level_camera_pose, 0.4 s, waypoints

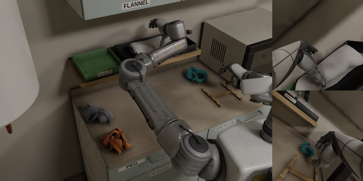R 472 866 1249, -27 81 52, -37 -58 73, 50, tips 13 18 134, 25 84 135, 7 84 135, -12 84 131. L 115 663 1353, -22 86 47, 30 51 -80, 104, tips 9 12 132, 25 -113 135, 7 -113 135, -12 -114 131. Base. Camera 996, 0 61 80, 100 1 0
R618716562473581552463442573050t500500500i500500500m500500500r500500500 L529666588478586547530551420104t500500500i500500500m500500500r500500500 B500500500

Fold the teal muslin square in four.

L537661561482584551527554421104
